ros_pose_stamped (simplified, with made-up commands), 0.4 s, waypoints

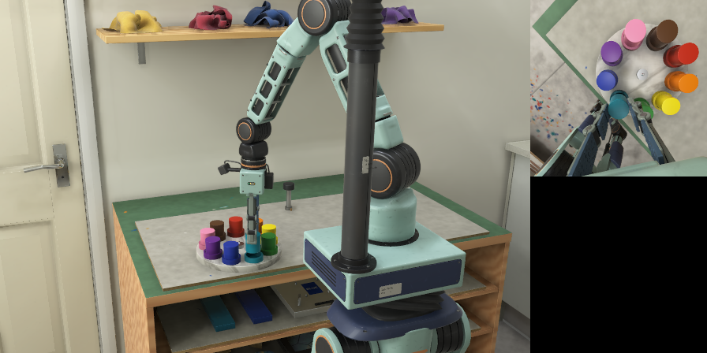R 351 197 966, 0 2 -100, 91 -42 -1, 39. Base. Camera -1020 667 1607, 89 -33 -32, -35 -94 0
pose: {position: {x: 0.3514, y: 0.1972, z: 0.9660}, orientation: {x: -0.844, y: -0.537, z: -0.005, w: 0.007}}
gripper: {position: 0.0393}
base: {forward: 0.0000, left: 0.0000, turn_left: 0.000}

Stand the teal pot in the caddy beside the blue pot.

pose: {position: {x: 0.3518, y: 0.1954, z: 0.9584}, orientation: {x: -0.844, y: -0.537, z: -0.009, w: 0.005}}
gripper: {position: 0.0256}
base: {forward: 0.0001, left: 0.0001, turn_left: 0.000}
